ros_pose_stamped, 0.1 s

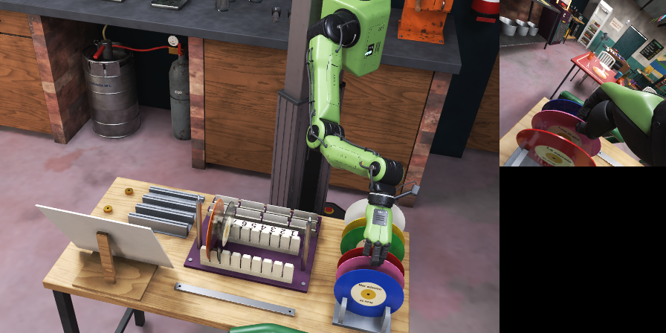R 626 -516 970, 5 -8 -100, 62 -78 9, 0, tips 15 40 124, 23 52 125, 7 52 125, -10 41 63. Base. Camera 1116 -1383 1956, -60 53 -60, 64 77 4
pose: {position: {x: 0.6263, y: -0.5163, z: 0.9703}, orientation: {x: 0.944, y: 0.327, z: 0.008, w: 0.045}}
gripper: {position: 0.0000}
thumb: {thumb_x: 0.0154, thumb_y: 0.0398, thumb_z: 0.1238}
index: {index_x: 0.0231, index_y: 0.0521, index_z: 0.1254}
middle: {middle_x: 0.0070, middle_y: 0.0519, middle_z: 0.1249}
ring: {ring_x: -0.0098, ring_y: 0.0406, ring_z: 0.0627}
base: {forward: 0.0000, left: 0.0000, turn_left: 0.000}

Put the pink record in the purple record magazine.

pose: {position: {x: 0.6256, y: -0.5169, z: 0.9994}, orientation: {x: 0.947, y: 0.318, z: 0.016, w: 0.054}}
thumb: {thumb_x: 0.0163, thumb_y: 0.0555, thumb_z: 0.1179}
index: {index_x: 0.0215, index_y: 0.0430, index_z: 0.1215}
middle: {middle_x: 0.0055, middle_y: 0.0429, middle_z: 0.1210}
ring: {ring_x: -0.0098, ring_y: 0.0406, ring_z: 0.0600}
